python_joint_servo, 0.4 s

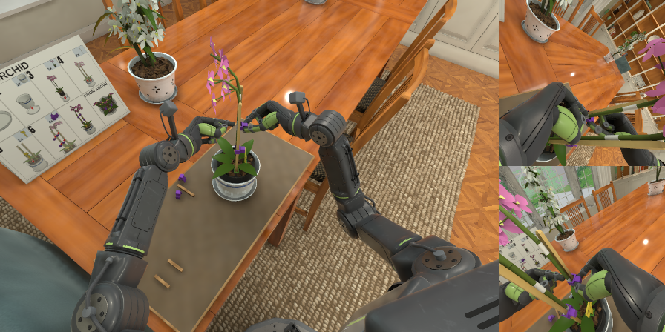R joints 37 24 -1 115 30 -86 73, 579 -228 1029, 49 66 -57, 80 -60 -1, 2, tips 15 34 124, 16 56 125, 6 45 63, -10 43 56, -22 42 51. L joints 79 6 -71 57 111 -37 59, 598 -185 1038, -32 -93 -16, -90 25 34, 0, tips 21 -45 80, 17 -48 125, 6 -44 74, -10 -40 66, -22 -38 60. Torso joints 340. Base. Camera 175 143 1573, 43 -42 -80, -63 -77 7
right.servo_j([0.651, 0.413, -0.019, 2.009, 0.524, -1.502, 1.272])
right.gripper.move(0.002)
right.move_thumb(0.015, 0.034, 0.124)
right.move_index(0.016, 0.056, 0.125)
right.move_middle(0.006, 0.045, 0.063)
right.move_ring(-0.010, 0.043, 0.056)
right.move_little(-0.022, 0.042, 0.051)
left.servo_j([1.385, 0.101, -1.242, 1.003, 1.934, -0.645, 1.028])
left.gripper.move(0.000)
left.move_thumb(0.021, -0.045, 0.080)
left.move_index(0.017, -0.048, 0.125)
left.move_middle(0.006, -0.044, 0.074)
left.move_ring(-0.010, -0.040, 0.066)
left.move_little(-0.022, -0.038, 0.060)
torso.move(0.340)
base.move(0.000, 0.000, 0.000)

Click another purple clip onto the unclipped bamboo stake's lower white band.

right.servo_j([0.662, 0.399, -0.038, 1.997, 0.505, -1.496, 1.278])
right.gripper.move(0.000)
right.move_thumb(0.016, 0.044, 0.121)
right.move_index(0.018, 0.048, 0.122)
right.move_middle(0.006, 0.044, 0.064)
right.move_ring(-0.010, 0.042, 0.057)
left.servo_j([1.394, 0.099, -1.269, 1.021, 1.935, -0.619, 1.052])
left.move_little(-0.022, -0.038, 0.061)
